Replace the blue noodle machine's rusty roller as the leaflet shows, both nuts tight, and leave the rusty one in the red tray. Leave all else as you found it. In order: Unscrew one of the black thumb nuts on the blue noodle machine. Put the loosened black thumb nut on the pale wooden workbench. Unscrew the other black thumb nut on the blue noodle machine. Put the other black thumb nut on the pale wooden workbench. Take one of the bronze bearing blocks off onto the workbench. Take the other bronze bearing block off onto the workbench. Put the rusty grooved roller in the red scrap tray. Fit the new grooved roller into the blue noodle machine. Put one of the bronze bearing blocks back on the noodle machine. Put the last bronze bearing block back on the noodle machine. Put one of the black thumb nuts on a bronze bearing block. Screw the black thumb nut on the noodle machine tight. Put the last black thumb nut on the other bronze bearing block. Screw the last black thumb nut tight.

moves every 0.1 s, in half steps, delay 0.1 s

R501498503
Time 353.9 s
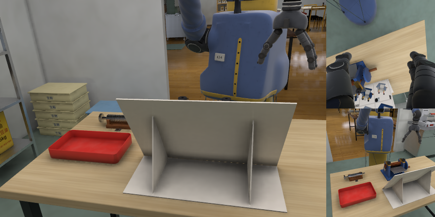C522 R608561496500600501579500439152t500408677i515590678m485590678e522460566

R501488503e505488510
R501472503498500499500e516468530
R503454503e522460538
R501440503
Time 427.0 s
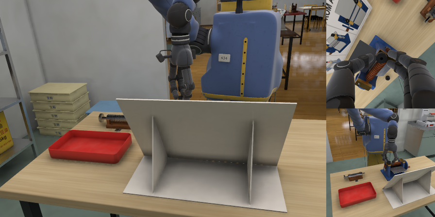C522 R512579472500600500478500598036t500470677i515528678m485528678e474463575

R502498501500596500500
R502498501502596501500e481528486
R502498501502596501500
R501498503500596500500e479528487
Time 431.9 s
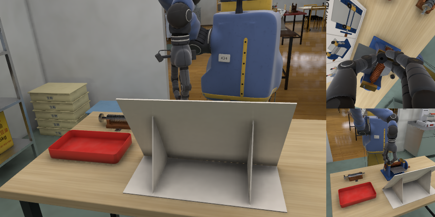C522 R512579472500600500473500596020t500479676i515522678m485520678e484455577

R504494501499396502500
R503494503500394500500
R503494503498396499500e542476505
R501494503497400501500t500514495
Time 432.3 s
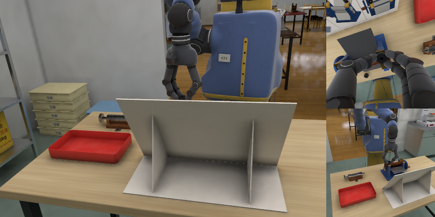C522 R512579472500600501412500548020t500479676i515522678m485520678e494448579

R501494503499406502500i500489496m500491496e519492500
R502494501500408500500e497504497
R502494501500408500500e494504498
R502494501499414502500e497504497
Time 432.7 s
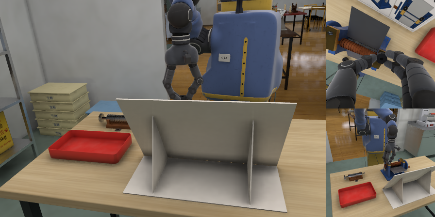C522 R512579473500600500403500477020t500478677i515522677m485520677e500445580

R502494501500446500500
R502494501500482500500
Rt500515494m500490496
R503494499
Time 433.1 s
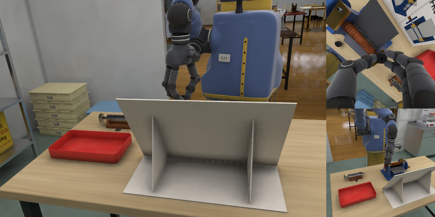C522 R512579473500600500416500446020t500478677i515522677m485520677e499445581

Rt500512495i500491497m500492497
R503494499500504500500t500504499i500497499m500497499e487508494
R503494499500510500500t500499500i500501500m500501500e475514492
R503496499500524500500t500498500i500502500m500502500e457526491
R504496499499542502500t500497500i500503500m500503500e451530489
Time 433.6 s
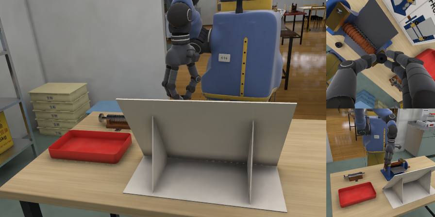C522 R512579473500600501415501448022t500478677i515522678m485521677e497446580

R503498499499570502500t500497500i500504500m500504500
R504498499500592500500t500494499i500505500m500506500
R504500501501600498500t500496499i500503500m500504500
R502498501500604500500e462532486
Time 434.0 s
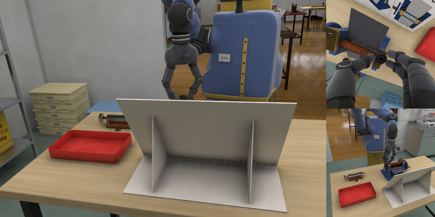C522 R512579472500600500400500497031t500472677i515527678m485526678e487452579

R502498501500604500500
R503498499500602500500
R500498500500602500500e470532482
R502498501500598500500
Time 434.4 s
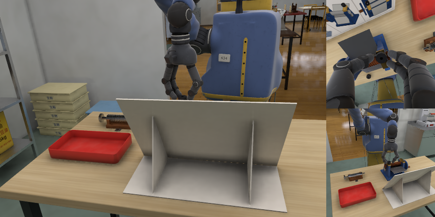C522 R512579472500600500422500562036t500470676i515528678m485528678e478459577

R504498501500598500500
R502500501503598499500e476532484
R500498500501596498500
R502498501500596500500
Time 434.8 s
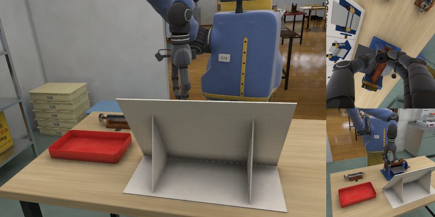C522 R512579472500600500497500600036t500470676i515528678m485528678e472465574

R501498503502598501500e479530485
R501498503502598501500
R501498503500598500500
R501498503500596500500e483528488
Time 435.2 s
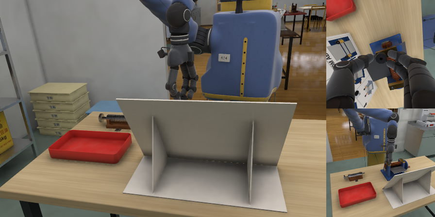C522 R511579472500600500566500575036t500470676i515528678m485528678e466472572

R501498503500596500500
R504498501500596500500e485526489
R503498503500594500500
R503496503501592498500
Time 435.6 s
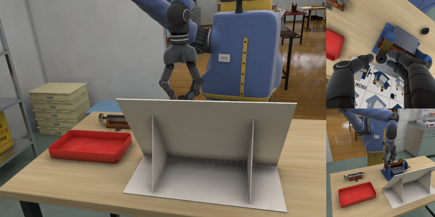C522 R511579472500600500599500510036t500470676i515528678m485528678e462477571

R503498503501592498500e489524488
R504498501502588501500
R506498502500584500500e503500497
R504498501500586500500e506492502
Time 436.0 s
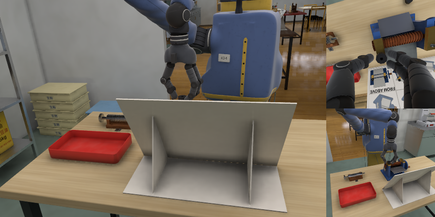C522 R511579473500600500583500444036t500470676i515528678m485528678e459482569

R503496503500590500500
R504498501500576500500e490518493
R502498501500542500500
hold
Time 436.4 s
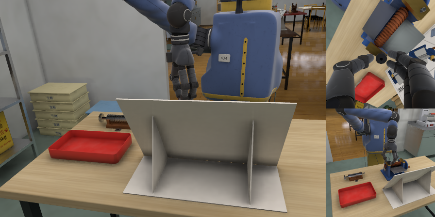C522 R512579473500600500532500405036t500470676i515528678m485528678e459482569

hold
Rt500501500i500498500m500498500
Rt500509500i500496500m500496500
Rt500504500
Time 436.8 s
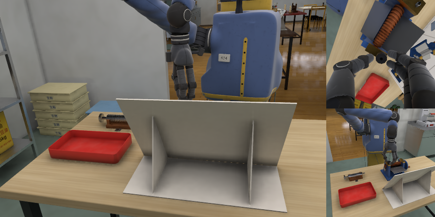C522 R512579473500600500527500404034t500471676i515527678m485527678e459482569

Rt500504500i500496500m500496500
Rt500499500i500496500m500496500
Ri500496500m500496500
Rt500503500i500499500m500499500
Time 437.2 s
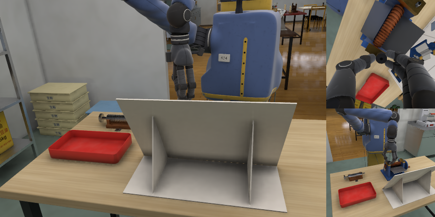C522 R512579473500600500527500404025t500474676i515522678m485523678e459482569

Rt500512496i500494497m500493497
R501498503500498500500t500514495i500492497m500491497
R502498501500482500500t500513495i500492497m500490497e512480508
R502496501500458500500t500515495i500490497m500488496
R502496501499434502500t500517493i500488496m500486495
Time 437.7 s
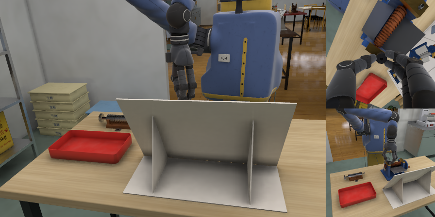C522 R511579473500600500537500407021t500477676i515520677m485522677e460480570

R503496499500416500500t500520492i500486495m500484494
R503496499500406500500t500522490i500484494m500482493e513480504
R503496499499406502500t500523490i500484494m500482493
R503496499499406502500t500524490i500483494m500480493e519478506
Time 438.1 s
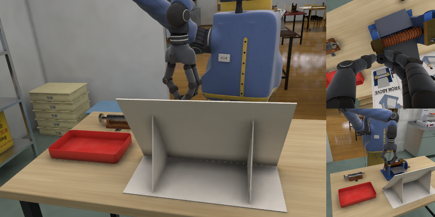C522 R511579473500600500581500441020t500478676i515520677m485521677e463476571

R503496499500404500500t500524489
R503496499500402500500e521476507
R504496499499402502500
R504496499499402502500
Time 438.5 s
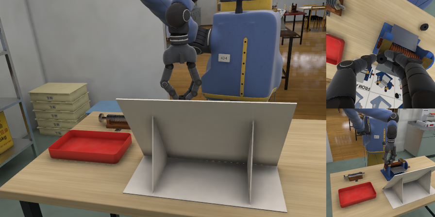C522 R511579472500600500598500520019t500478675i515519677m485521677e467470573

R504496499500404500500e523476507
R504496499500402500500
R506496500497400501500
R506494500497402501500t500523490i500484494m500482493e527474508
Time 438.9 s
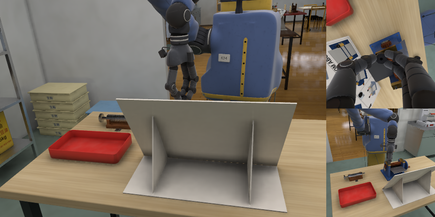C522 R511579472500600501558499582019t500478676i515519677m485521677e473464574

R506496502499402502500
R506496502499400502500
R506494502500398500500e533474508
R506494502500398500500
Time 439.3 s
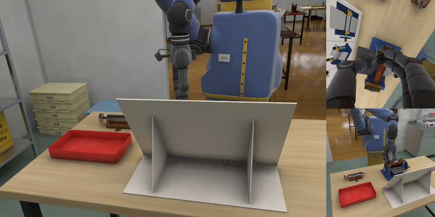C522 R512579472500600500485499599019t500478676i515519677m485521677e480458576

R506496502497398501500
R505494504498398499500e537474509
R505494504500398500500
R505494504499398502500
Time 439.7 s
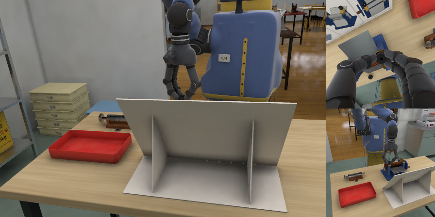C522 R512579472500600501419500559019t500478676i515519677m485521677e489451579

R503494503498398499500
R503494503498398499500
R503496503500402500500t500522491i500485494m500482493e525490499
R504498501500404500500e508498496
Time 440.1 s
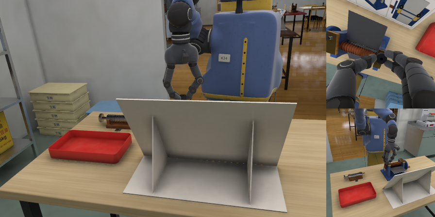C522 R512579473500600500401500485019t500478675i515519677m485521677e498446581

R500496500500430500500e491504495
R501490503500470500500e484508497
R501490503e486508498
Re493506496
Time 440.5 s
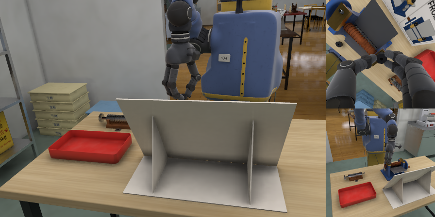C522 R512578473500600500415500447019t500478676i515519677m485521677e498445581

R504496499
hold
hold
R501484503500508500500e487506500
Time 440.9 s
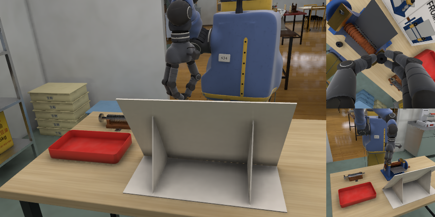C522 R512578472500600500415500447019t500478676i515519677m485521677e498445581

R499466504500522500500e471510506
R486466512500552500500e453516509
R466482523500586500500
R456494528500602500500
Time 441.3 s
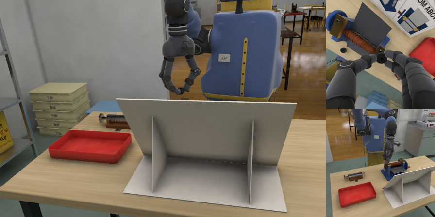C522 R509572474500600500403500474019t500478676i515519677m485521677e492447583

R453500529502608501500
R456504528502606501500
R463514524500602500500e415554503
R466528521500600500500e416562495
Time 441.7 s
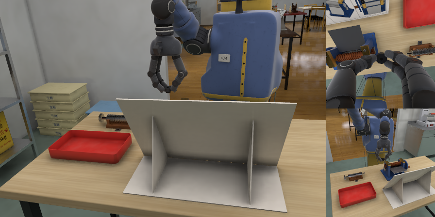C522 R499573480500600500415500553019t500478676i515519677m485521677e476453588

R472548516502596501500
R484564512502592501500
R494586506500590500500
R497604503500588500500e450576466
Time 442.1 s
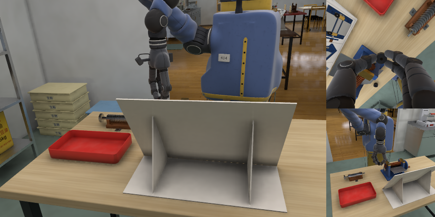C522 R493585484500600500473500596019t500478676i515519677m485521677e460466587

R500604500500572500500e463570463
R504592501500552500500e470564468
R504568501500530500500e478548476
R504546501
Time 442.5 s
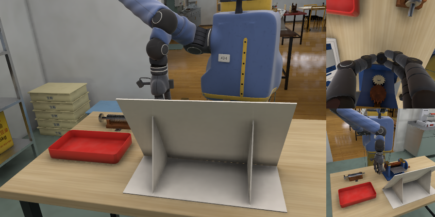C522 R493608484500600501522499598019t500478676i515519677m485521677e451481580

R504522501499502502500
R501508503
hold
R502496501
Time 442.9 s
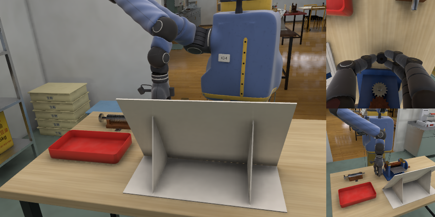C522 R493613484499600500524500597019t500478676i515519677m485521677e450485577

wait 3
R504496501
hold
hold
R502508501499500497500
R500518500
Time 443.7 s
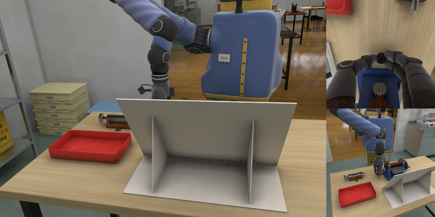C522 R493612484500600500524500597019t500478676i515519677m485521677e450485577

R500520500
R502518501
R502510501
hold
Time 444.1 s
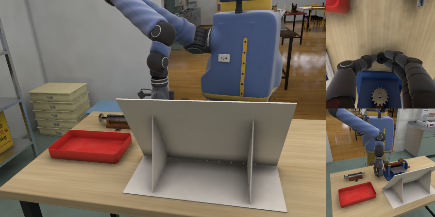C522 R493617483501600500524500597019t500478676i515519677m485521677e448488576

hold
Rt500511496i500492498m500491497
Rt500500501i500499500m500499500
Rt500499500i500501500m500501500
Rt500498500i500503500m500502500
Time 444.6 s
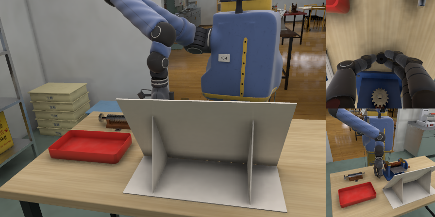C522 R493617483501600500524500597021t500477676i515520677m485522677e448488576

Rt500497499i500504500m500503500
Rt500495500i500506500m500505500
Rt500494500i500506500m500505500
Ri500505501m500505501
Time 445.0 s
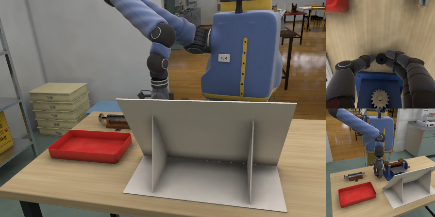C522 R492618483501600500524500597028t500474676i515524677m485525677e448488576

hold
hold
R502488501
R502470501
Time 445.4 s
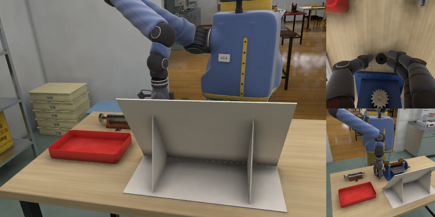C522 R492617484501600500524500597037t500469676i515528678m485529678e448488576

R504446501500504500500t500500501
R503426503500510500500e511466520
R501408503500516500500e516458524
R502392501500522500500e517458526
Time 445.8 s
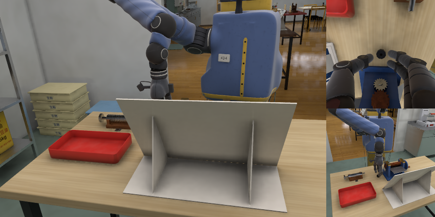C522 R492607484501600500527500596038t500469677i515529678m485529678e449483580

R506386500500534500500e520460523
R513386500502546501500e524460516
R526404498502560501500e525472501
R540430493502578501500e521488488
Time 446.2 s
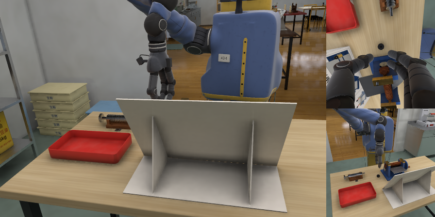C522 R493586484501600499547501588037t500469677i515529678m485529678e453473586

R547456491503588499500e516500476
R551478491503588499500e511510470
R553494491503586499500e508518467
R553504491500586500500e507524464
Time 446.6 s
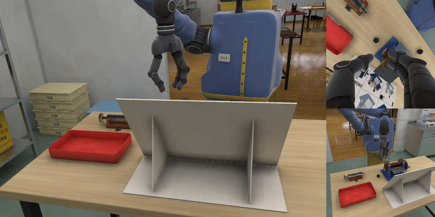C522 R502572482501600499592500539037t500469677i515529678m485529678e457471583

R553508491500584500500e507524464
R540516493501564498500e506516473
R520526496501532498500e510500488
R508522500e507494498
